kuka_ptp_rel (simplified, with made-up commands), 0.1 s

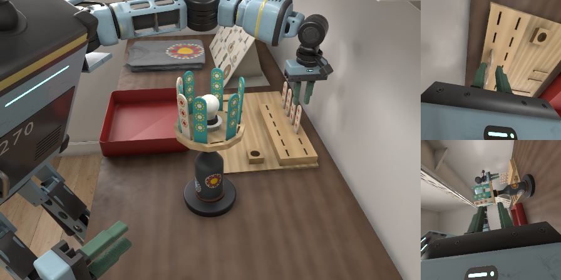R joints 76 77 -71 122 3 30 -26, 434 -175 230, 28 96 -1, 0 -1 -100, 30. L joints 123 47 -106 50 101 -84 -60, 620 489 152, 0 -1 -100, -89 -46 1, 22. Torso joints 401. Base. Camera 697 -452 695, -29 74 -61, 93 36 -1

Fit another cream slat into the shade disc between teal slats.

R: PTP_REL {A1 -0.03, A2 0.05, A3 0.02, A4 0.04, A5 0.04, A6 0.01, A7 -0.05}
L: PTP_REL {A1 -1.13, A2 0.41, A3 0.00, A4 1.25, A5 -0.86, A6 1.86, A7 1.44}
